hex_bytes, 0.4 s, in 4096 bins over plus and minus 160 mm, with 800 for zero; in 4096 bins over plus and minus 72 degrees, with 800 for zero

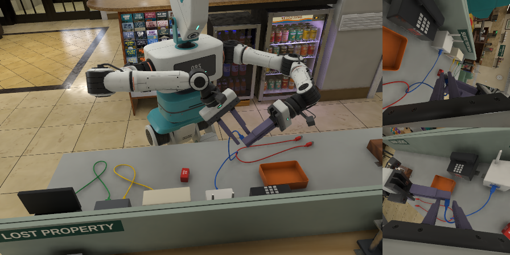R 150 575 732, 56 82 -10, -80 51 -33, 39. L 167 585 712, -80 52 -29, -37 -82 -44, 11. Base. Camera 762, -3 59 81, 100 5 0

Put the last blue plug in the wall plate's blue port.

8017FC803800800800F73800800800800800800FFF800800800
